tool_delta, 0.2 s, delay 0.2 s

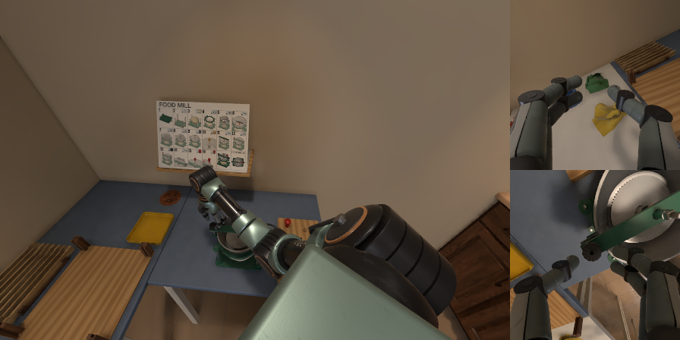R -169 664 466, -1 100 1, 85 1 -53, 41, tips 0 -29 145, 12 30 146, -12 28 147. L -583 532 -58, -91 34 23, 36 39 85, 32, tips 0 25 145, 12 -24 147, -12 -24 147. Base. Head -48 40. Camera 896, 0 64 76, 100 0 0

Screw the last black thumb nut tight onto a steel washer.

R496571487504497450501t500499500i500499500m500501500 L500500499500500500501t500501500i500500500m500499500
